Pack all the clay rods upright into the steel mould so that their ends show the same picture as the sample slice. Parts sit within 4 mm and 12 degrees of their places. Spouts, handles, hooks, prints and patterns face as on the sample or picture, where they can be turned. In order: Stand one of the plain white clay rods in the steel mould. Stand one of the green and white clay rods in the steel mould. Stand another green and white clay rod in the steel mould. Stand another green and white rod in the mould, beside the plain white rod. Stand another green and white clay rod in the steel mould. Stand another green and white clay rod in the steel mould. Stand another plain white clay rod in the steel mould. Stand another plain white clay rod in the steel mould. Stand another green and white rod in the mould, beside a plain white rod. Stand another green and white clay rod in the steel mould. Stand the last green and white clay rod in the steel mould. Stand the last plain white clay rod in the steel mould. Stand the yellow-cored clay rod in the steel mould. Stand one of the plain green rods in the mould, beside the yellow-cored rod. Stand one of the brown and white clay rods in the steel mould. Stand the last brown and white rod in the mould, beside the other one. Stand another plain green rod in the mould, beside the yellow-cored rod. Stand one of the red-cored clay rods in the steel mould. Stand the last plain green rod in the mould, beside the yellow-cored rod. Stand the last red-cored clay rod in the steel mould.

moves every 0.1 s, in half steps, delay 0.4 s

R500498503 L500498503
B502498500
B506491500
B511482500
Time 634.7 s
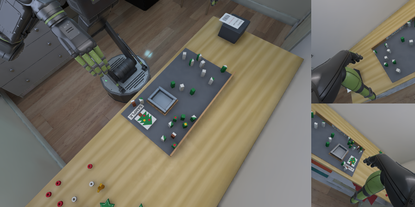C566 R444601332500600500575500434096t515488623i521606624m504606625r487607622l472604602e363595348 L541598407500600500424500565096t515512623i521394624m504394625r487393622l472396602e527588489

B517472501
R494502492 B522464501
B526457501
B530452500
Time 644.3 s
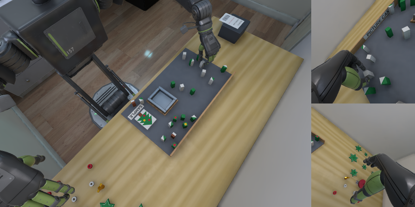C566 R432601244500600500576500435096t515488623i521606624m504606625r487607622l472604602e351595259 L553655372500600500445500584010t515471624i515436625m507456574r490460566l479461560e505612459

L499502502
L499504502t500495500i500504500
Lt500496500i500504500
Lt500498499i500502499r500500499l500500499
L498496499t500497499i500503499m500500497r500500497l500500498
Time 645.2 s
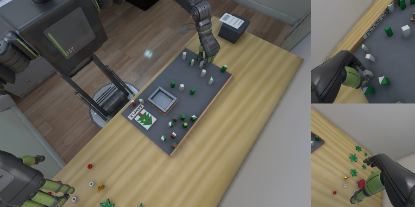C566 R432601244500600500576500435096t515488623i521606624m504606625r487607622l472604602e350595259 L553655371500600500445500584004t515467624i515439625m507456573r490460564l478461558e505612459

L477460475500492500500t500495499m500500498r500499498l500499498
L462462456500492500500
L445466439500490500500
L434472427500490500500e523508446
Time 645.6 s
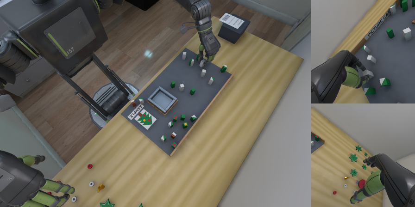C566 R432601244500600500576500435096t515488623i521606624m504606625r487607622l472604602e350595259 L552650370501600500442500581004t515467625i516439626m507456569r490460562l479460556e505612459

L429480423500492500500e525506432
L429486420500492500500e523510428
L428490421500492500500
L428494421500492500500
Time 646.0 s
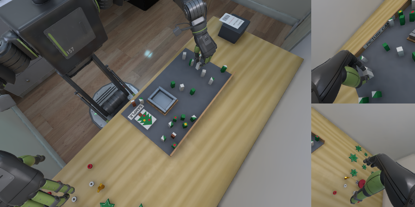C566 R432601244500600500576500435096t515488623i521606624m504606625r487607622l472604602e351595259 L542645358501600500437501577004t515467625i516439626m507456569r490459561l479460555e509613450

L431496421500492500500
L432502425500492500500
L437506432500492500500
L449510445500492500500
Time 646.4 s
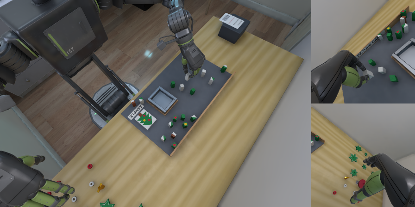C566 R432601244500600500576500435096t515488623i521606624m504606625r487607622l472604602e351595259 L525643338501600500431500573004t515467625i516439626m507456569r490459561l479460555e514615433

L463512460500492500500
L479512479500490500500
L488510492499492502500e497500482
L494504500499496502500
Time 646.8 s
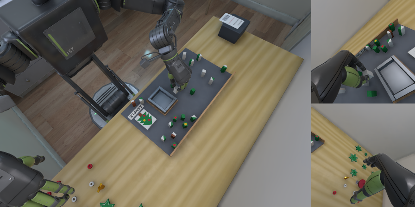C566 R432602244500600500576500435096t515488623i521606624m504606625r487607622l472604602e350595259 L513644325501600500428500569004t515467625i516439626m507456569r490459561l479460555e514618414

L500500503
hold
L500498503
hold
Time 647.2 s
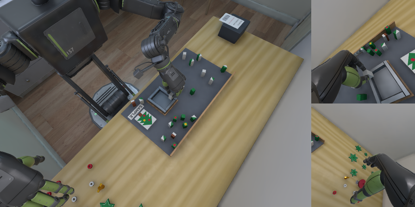C566 R432601244500600500576500435096t515488623i521606624m504606625r487607622l472604602e350595259 L510646322500600500424500565004t515467625i516439626m507456569r490459561l479460555e513619410

hold
hold
L500498506
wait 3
L500498500498496499500
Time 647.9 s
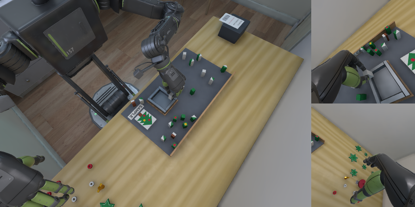C566 R432601244500600500576500435096t515488623i521606624m504606625r487607622l472604602e350595259 L510646322500600500424500565004t515467625i516439626m507456569r490459561l479460555e513619410

L500500497498492499500
L498506499
L500512500500498500500
L503518503
L502522504
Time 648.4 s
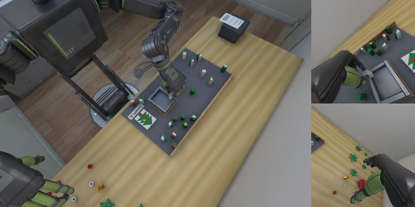C566 R432601244500600500576500435096t515488623i521606624m504606625r487607622l472604602e350595259 L510646322501600500423501563004t515467625i516439626m507456569r490459561l479460555e513619409

L502520504t501495499
L500516503
hold
L500500503
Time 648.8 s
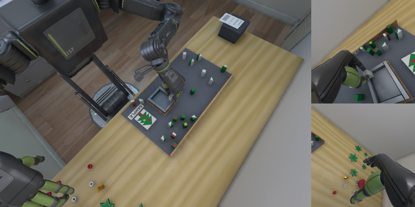C566 R432601244500600500576500435096t515488623i521606624m504606625r487607622l472604602e350595259 L511651322501600500421501562004t515467625i516439626m507456569r490459561l479460555e512621409

hold
hold
L500500503t501498499i500502499
L500502503t500501500i500501500
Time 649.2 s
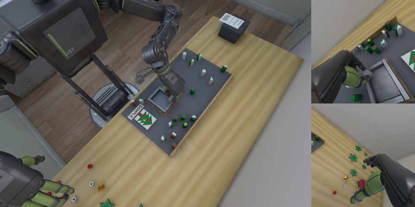C566 R432601244500600500576500435096t515488623i521606624m504606625r487607622l472604602e350595259 L511653322501600500421501562004t515467625i516439626m507456569r490459561l479460555e512623410

L500502503t500502500i500498500
Lt500504500i500496500
L500498503t500504500i500495500
L500494503i499497500m500500501r500500501l500500501
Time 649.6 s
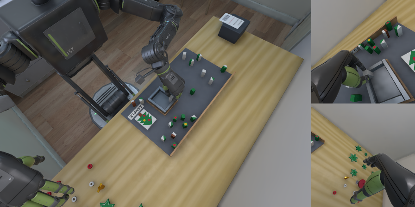C566 R432601244500600500576500435096t515488623i521606624m504606625r487607622l472604602e350595259 L511653322501600500421501562005t515468625i516439626m507456569r490459561l479460555e512623410

L499486502500496500500t500501500m500500502r500500502l500501502
L500480500500492500500r500500503l500501503
L508476494500482500500m500500502
L516474488500472500500t500499500i500501500m499500502r500500502l500500502
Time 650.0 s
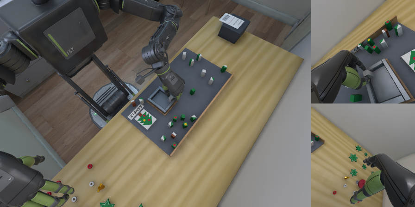C566 R432601244500600500576500435096t515488623i521606624m504606625r487607622l472604602e350595259 L511653322501600500421501562011t515472625i515435626m507456569r490459561l479460555e512623410

L523478477500462500500m499500502r500500502
L528486471500452500500m500500502l500500501
L531494471498448499500m500500502
L531498471500448497500e480486435
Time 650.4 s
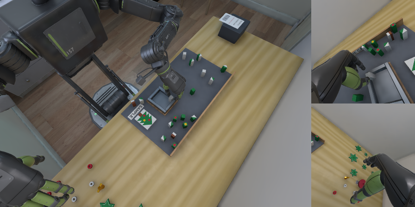C566 R432601244500600500576500435096t515488623i521606624m504606625r487607622l472604602e350595259 L513648319500600500412500548011t515472625i515435626m506456572r490459564l478461558e512621405

L532498472501448498500l501500501
L532500472500448500500
L531502471500448500500e470472434
L531504471500448500500e470454434
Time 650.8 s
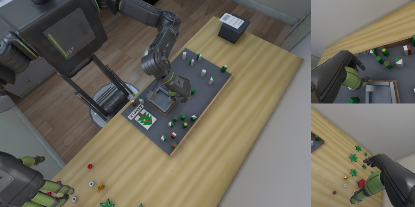C566 R432602244500600500576500435096t515488623i521606624m504606625r487607622l472604602e350595259 L519647313500600500401500516010t515471625i515435626m506456574r490459565l478461559e508619391

L532502472498448499500e463454430
L532504472498450499500e448464423
L528504477500458497500e441470428
L524508481501470498500e436468431
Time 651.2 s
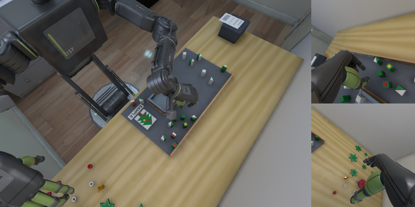C566 R432602244500600500576500435096t515488623i521606624m504606625r487607622l472604602e350595259 L527648305500600501404500472010t515471625i515435626m506456574r490459566l479461560e502612377

L522506484500476500500
L516502490498482499500
L507504501498490499500e430484452
hold
